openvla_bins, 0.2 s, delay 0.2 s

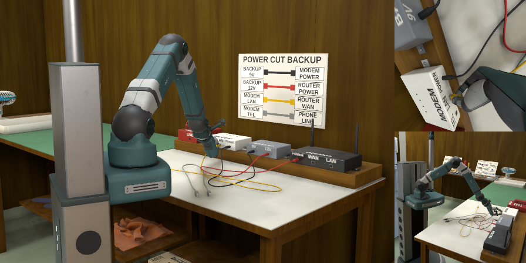R 84 61 1897, 27 -9 96, 10 99 7, 0, tips 15 37 123, 16 57 126, 6 45 63. Base. Camera 453, -1 -98 -17

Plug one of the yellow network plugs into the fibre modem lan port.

128 128 128 128 128 128 0 128 128 128 128 128 128 128 128 128 128 128 128
